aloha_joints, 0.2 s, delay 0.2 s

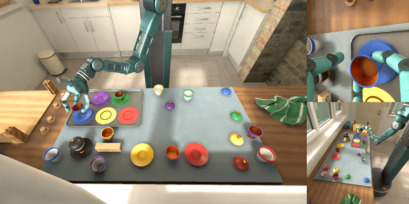R joints 47 25 98 14 -50 167, 512 -417 101, 45 -33 -83, -67 49 -56, 56, tips 0 -36 152, 32 18 153, -32 18 152. Torso joints 621. Base. Camera 947 -1 628, -66 -3 -75, -1 100 -4
[0.829, 0.436, 1.704, 0.251, -0.868, 2.922, 0.38, 0.000, -0.036, 0.152, 0.032, 0.018, 0.153, -0.032, 0.018, 0.152, 0.621, 0.000, 0.000, 0.000]

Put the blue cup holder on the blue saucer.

[0.834, 0.433, 1.688, 0.259, -0.853, 2.913, 0.28, 0.000, -0.036, 0.152, 0.018, 0.010, 0.149, -0.019, 0.011, 0.148, 0.621, 0.000, 0.000, 0.000]
